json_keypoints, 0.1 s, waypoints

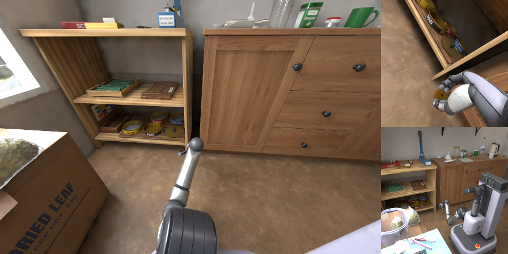R 97 -632 171, 0 0 -100, 26 -96 0, 21, tips 13 22 104, 20 56 105, 6 57 105, -9 36 47. Base. Head -86 35. Camera 56 -89 773, 6 -81 -58, -100 -7 0
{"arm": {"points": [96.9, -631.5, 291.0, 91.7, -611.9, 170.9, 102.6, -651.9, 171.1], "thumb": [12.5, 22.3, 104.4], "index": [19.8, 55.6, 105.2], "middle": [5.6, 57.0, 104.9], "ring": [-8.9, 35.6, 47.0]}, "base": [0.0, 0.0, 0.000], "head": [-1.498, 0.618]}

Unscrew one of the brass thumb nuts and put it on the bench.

{"arm": {"points": [99.0, -628.6, 293.2, 95.1, -616.3, 173.1, 102.3, -642.3, 173.3], "thumb": [13.9, 31.6, 101.8], "index": [19.2, 51.6, 103.9], "middle": [5.4, 51.5, 103.0], "ring": [-9.0, 35.6, 46.9]}, "base": [0.0, -0.9, 0.000], "head": [-1.496, 0.619]}
